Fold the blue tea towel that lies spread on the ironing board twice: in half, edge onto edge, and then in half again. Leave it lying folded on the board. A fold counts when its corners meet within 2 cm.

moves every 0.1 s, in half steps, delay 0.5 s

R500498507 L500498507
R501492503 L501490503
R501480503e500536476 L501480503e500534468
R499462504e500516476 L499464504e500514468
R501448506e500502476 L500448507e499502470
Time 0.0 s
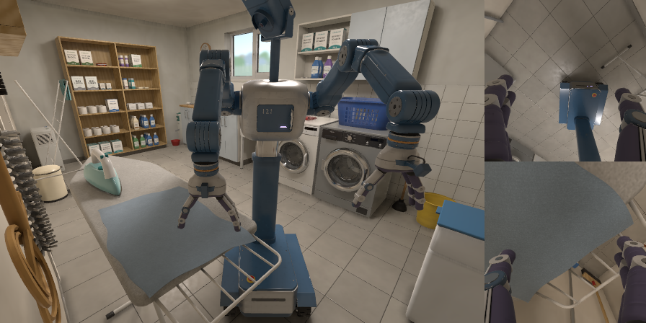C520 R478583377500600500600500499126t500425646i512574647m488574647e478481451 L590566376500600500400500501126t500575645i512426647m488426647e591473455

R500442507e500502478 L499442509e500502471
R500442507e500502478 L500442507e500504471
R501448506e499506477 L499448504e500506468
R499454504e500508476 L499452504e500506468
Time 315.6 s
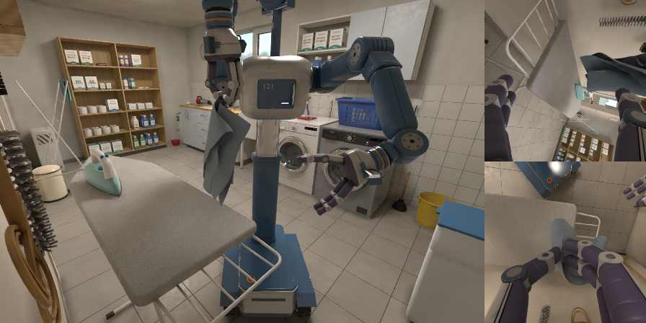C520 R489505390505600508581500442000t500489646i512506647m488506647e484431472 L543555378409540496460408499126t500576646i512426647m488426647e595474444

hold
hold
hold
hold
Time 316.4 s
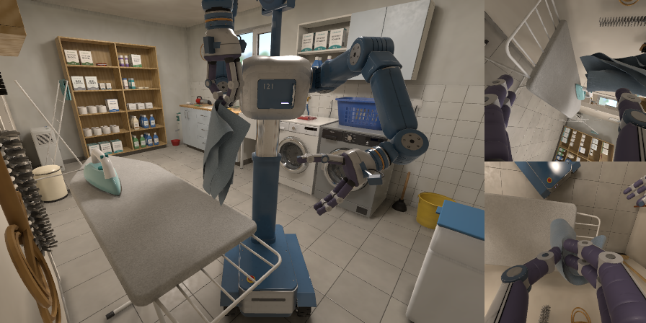C520 R489505390505600508581500442000t500489646i512506647m488506647e484431472 L543555378409540496460408499126t500576646i512426647m488426647e595474444

hold
hold
hold
hold
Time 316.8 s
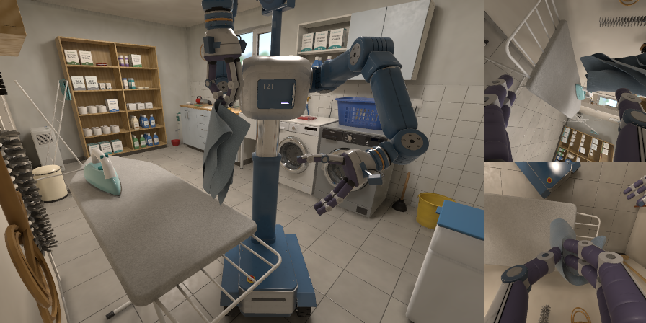C520 R489505390505600508581500442000t500489646i512506647m488506647e484431472 L543555378409540496460408499126t500576646i512426647m488426647e595474444

hold
hold
hold
hold
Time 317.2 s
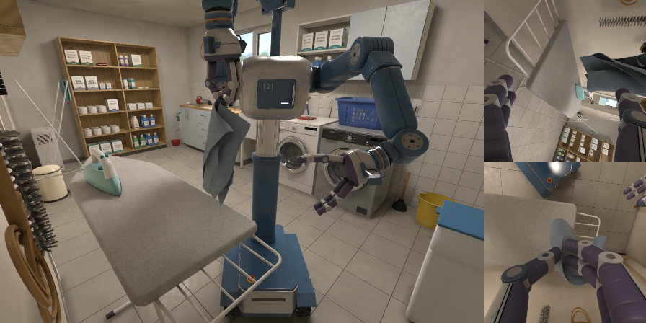C520 R489505390505600508581500442000t500489646i512506647m488506647e484431472 L543555378409540496460408499126t500576646i512426647m488426647e595474444

hold
hold
R492518497500506500500
R486540488500512500500
R481552485500514500500
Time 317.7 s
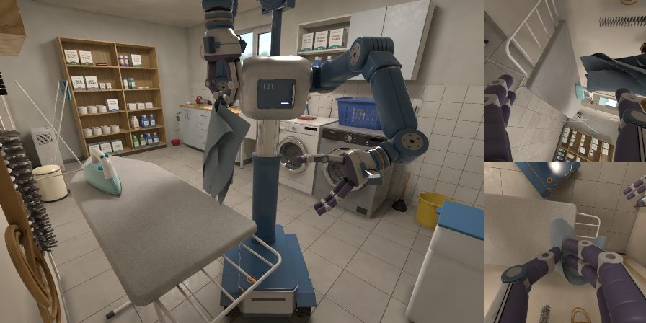C520 R489505390505600508581500442000t500489646i512506647m488506647e484431472 L543555378409540496460408499126t500576646i512426647m488426647e595474444

R482552483500514500500
R481552485498514499500
R483548486497514501500
R483548489497514501500
R481550489500512500500
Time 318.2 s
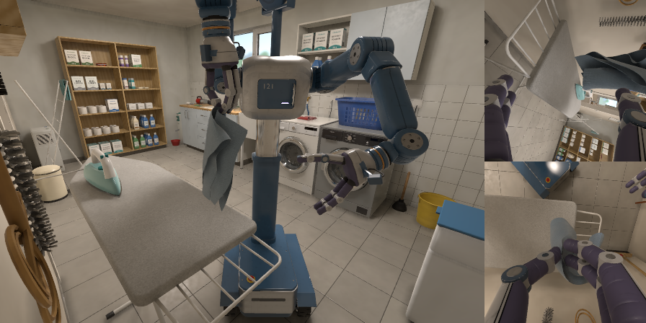C520 R486512388505600508577501436000t500489646i512506647m488506647e482434468 L543555378409540496460408499126t500576646i512426647m488426647e595474444

R476550496498508499500
R469548503497506498500
R464540517495502494500
R459534528494500491500
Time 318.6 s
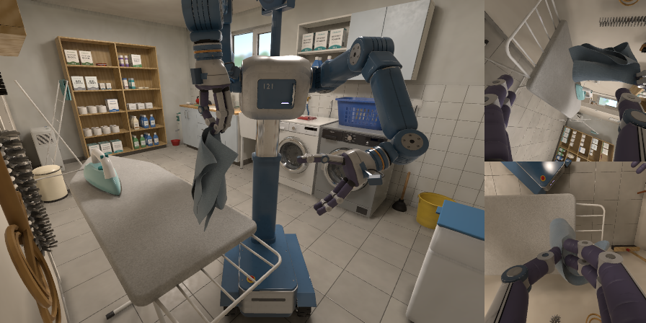C520 R483523383506600507570500429000t500489646i512506647m488506647e479439463 L543555378409540496460408499126t500576646i512426647m488426647e595474444

R456526536494500491500
R456522540494500491500
R457520541494500491500
R457522541492500490500
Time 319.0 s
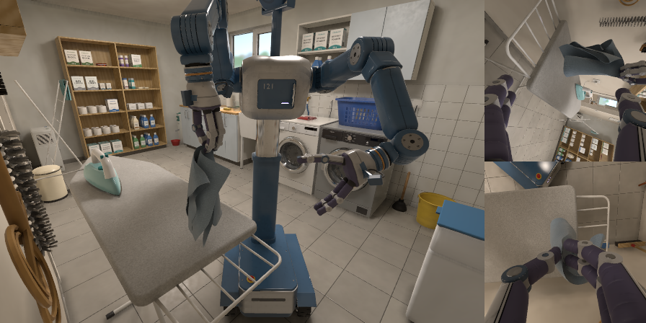C520 R477533383509599505567498426000t500489646i512506647m488506647e474442461 L543555378409540496460408499126t500576646i512426647m488426647e595474444

R457522541492500490500
R456524543494500491500
R458524544495500489500
R459526542496500492500
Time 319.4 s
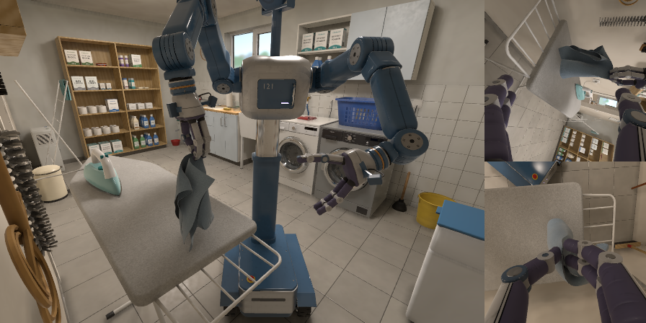C520 R469539390516599501567490427000t500489646i512506647m488506647e463439465 L543555378409540496460408499126t500576646i512426647m488426647e595474444

R459526542496500492500
R458528544496500492500
R458530547496500492500
R458530547497500493500
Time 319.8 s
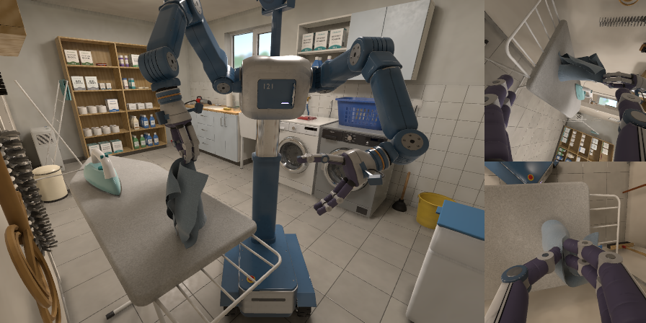C520 R461544397524597496566481428000t500489646i512506647m488506647e449439471 L543555378409540496460408499126t500576646i512426647m488426647e595474444

R460532545497500493500
R460534545497500493500
R461534546497500493500
R464530546497500493500
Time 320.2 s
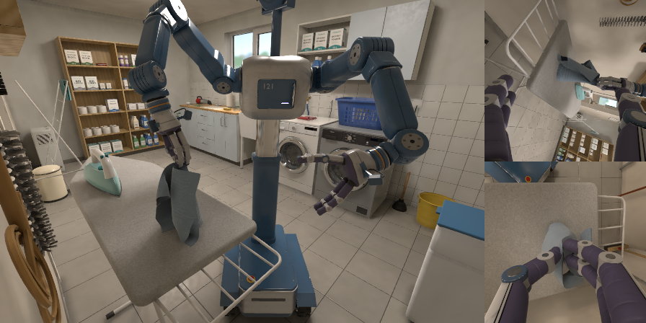C520 R453550404531595493565473429000t500489646i512506647m488506647e434443478 L543555378409540496460408499126t500576646i512426647m488426647e595474444

R474518535498500496500
hold
hold
hold
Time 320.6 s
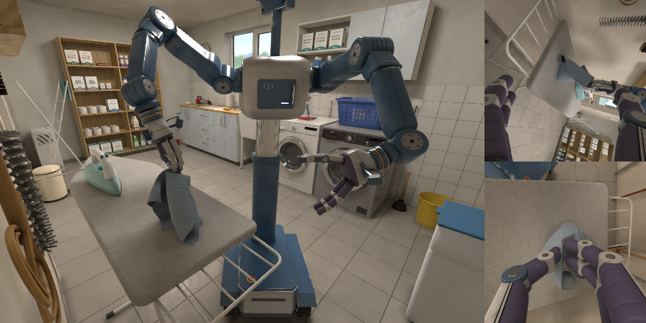C520 R446558411537592490564467430000t500489646i512506647m488506647e420451485 L543555378409540496460408499126t500576646i512426647m488426647e595474444

hold
hold
hold
R493494517
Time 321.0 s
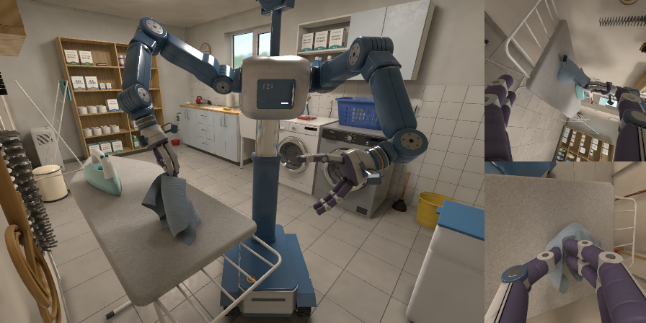C520 R443561414539591489563465431000t500489646i512506647m488506647e415456489 L543555378409540496460409499126t500576646i512426647m488426647e595474444

R494492515
hold
hold
hold
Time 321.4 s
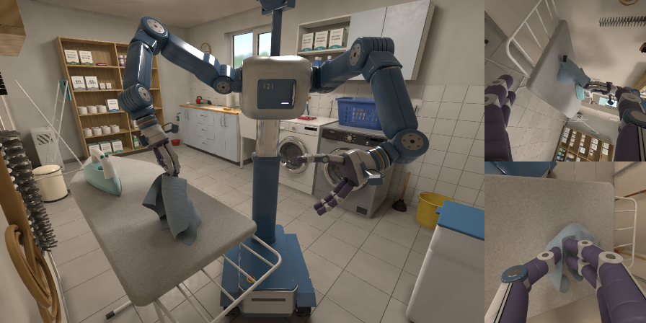C520 R444561414539592489563465431000t500489646i512506647m488506647e416456489 L543555378409540496460408499126t500576646i512426647m488426647e595474444

hold
hold
R483500529503498495500
R468506543504498491500
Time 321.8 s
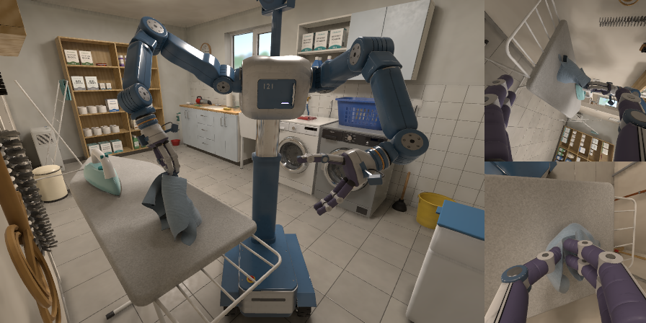C520 R444560414539592489563465431000t500489646i512506647m488506647e415456489 L543555378409540496460408499126t500576646i512426647m488426647e595474444

R458508551505498489500
R457508553505496489500
R460508555505494489500
R464508553504496491500
R466512554505496493500
R466514554505496493500
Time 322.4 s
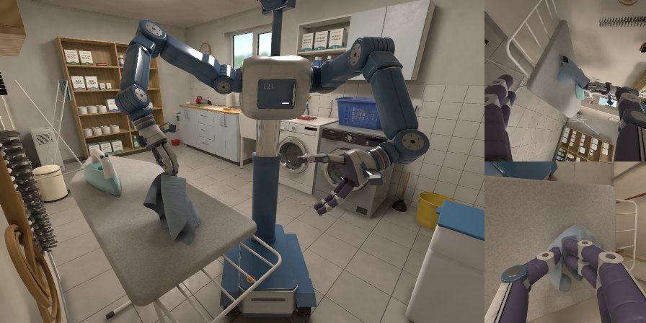C520 R441562417543590491563463431000t500489646i512506647m488506647e410462494 L543555378409540496460408499126t500576646i512426647m488426647e595474444

R464516556506494492500
R466518554505496493500
R471520553503496495500
R475522551502498497500
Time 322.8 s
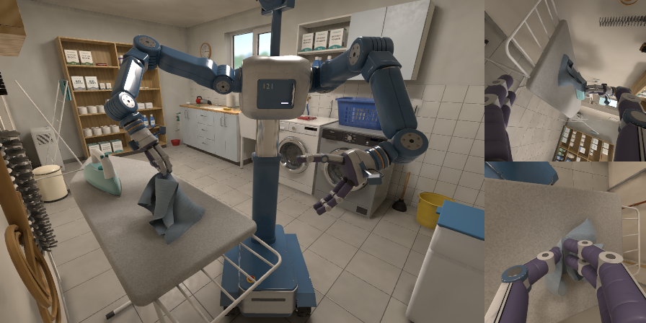C520 R434565424550586494562459433000t500489646i512506647m488506647e403472502 L543555378409540496460408499126t500576646i512426647m488426647e595474444

R476522549
R477520547501500498500
R486508539503500499500
R495494528
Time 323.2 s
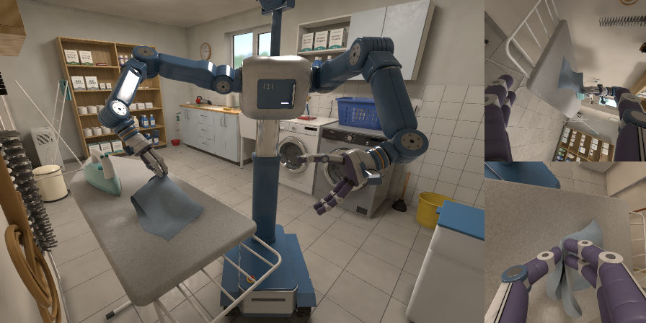C520 R428570431555583497561457433000t500489646i512506647m488506647e401479506 L543555378409540496460408499126t500576646i512426647m488426647e595474444

hold
R501484523500500500500
hold
hold
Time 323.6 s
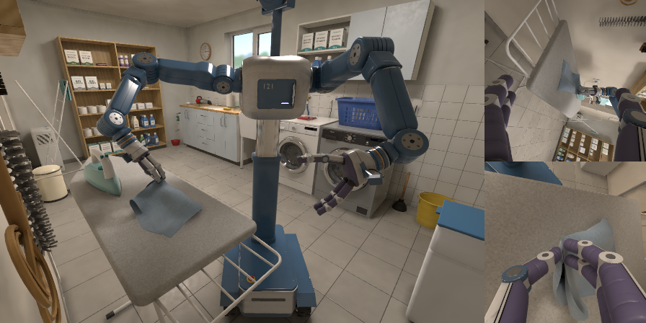C520 R423577436557582499561456434000t500489646i512506647m488506647e400483507 L543555378409540496460408499126t500576646i512426647m488426647e595474444

hold
hold
hold
R497498529501500498500
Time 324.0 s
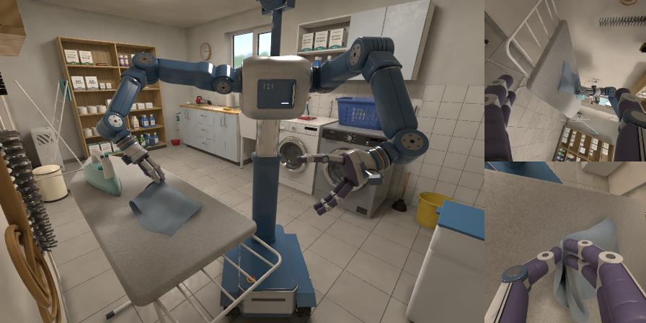C520 R423578436557582499561457434000t500489646i512506647m488506647e400483507 L543555378409540496460408499126t500576646i512426647m488426647e595474444

R491510538
R489514538501500498500
R490512537503500499500
R492510536
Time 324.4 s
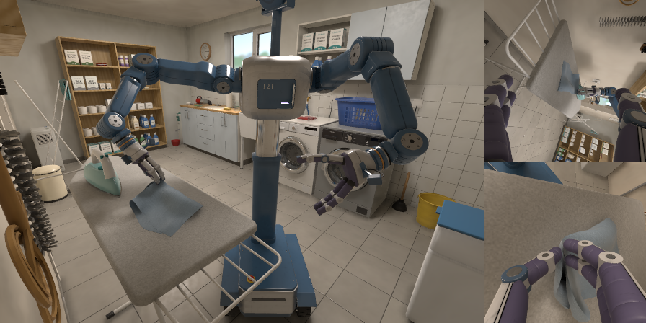C520 R423578436557582499561457434000t500489646i512506647m488506647e400483507 L543555378409540496460408499126t500576646i512426647m488426647e595474444

R493510532
R492508529503500502500
R495506525
R498504525
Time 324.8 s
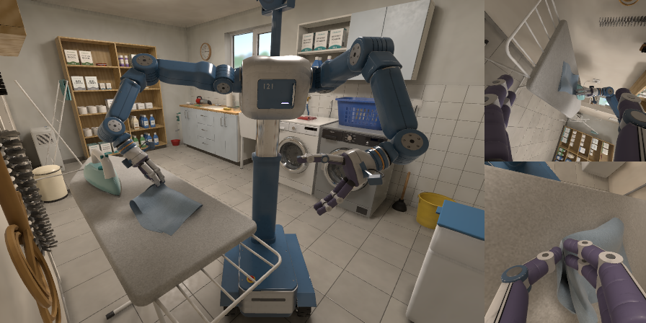C520 R421583439558581500561457434000t500489646i512506647m488506647e400483505 L543555378409540496460408499126t500576646i512426647m488426647e595474444

R496504524502502501500
hold
R498490521502500501500
hold
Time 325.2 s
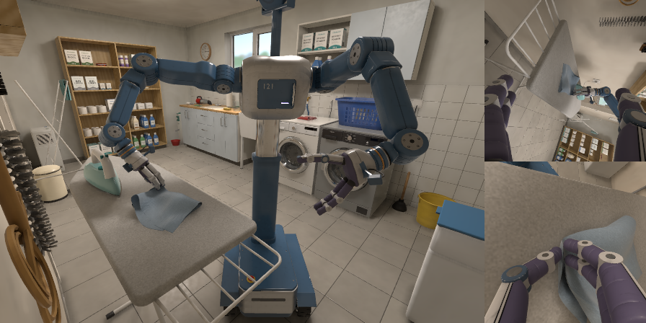C520 R420587441557582502562458433000t500489646i512506647m488506647e401483502 L543555378409540496460408499126t500576646i512426647m488426647e595474444

hold
hold
hold
hold
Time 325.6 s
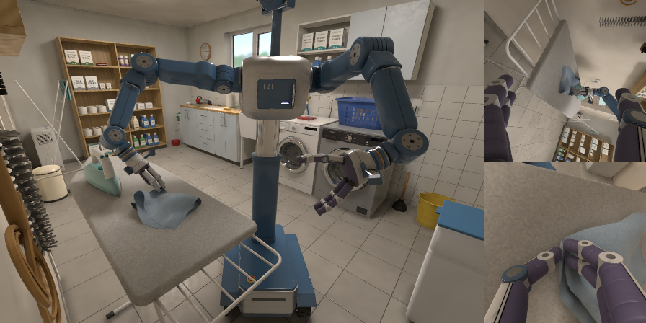C520 R420590442557582502562459433000t500489646i512506647m488506647e401483501 L543555378409540496460408499126t500576646i512426647m488426647e595474444

R500486517
hold
hold
hold
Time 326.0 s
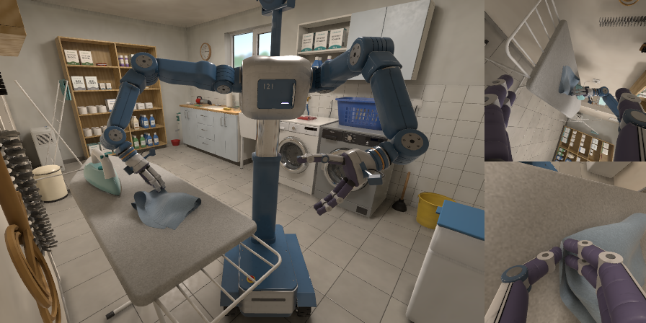C520 R420589443557582502562459433000t500489646i512506647m488506647e401483501 L543555378409540496460408499126t500576646i512426647m488426647e595474444

Rt500523487i500483491m500483491
Rt500508494i500498496m500498496
Rt500490498i500514499m500514499
Rt500484500i500519500m500519500
Rt500481501i500522501m500521501
Rt500489501i500513501m500512501
Rt500496500i500505500
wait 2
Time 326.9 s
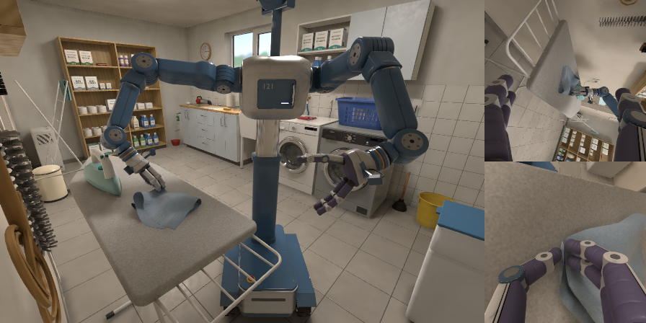C520 R420589443557582502562459433015t500483644i512515646m488515646e401483501 L543555378409540496460408499126t500576646i512426647m488426647e595474444

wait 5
R490482525512500503500
R483474532522498507500
R481462531523498509500
R484452528519498508500
R488444521514498505500
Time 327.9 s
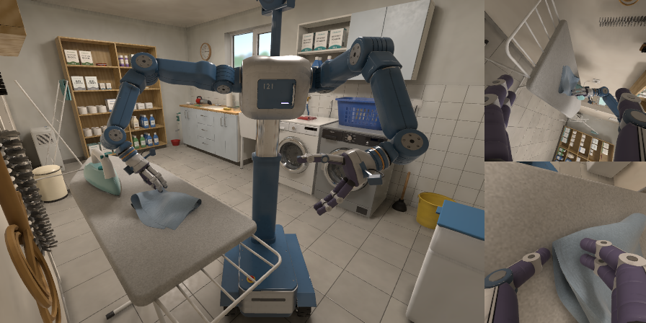C520 R420589443557582502562459433038t500472645i512527646m488527647e401483501 L543555378409540496460408499126t500576646i512426647m488426647e595474444

R493440517508500503500
R499442509502502504500
R504444501498502503500
R509446494496502502500
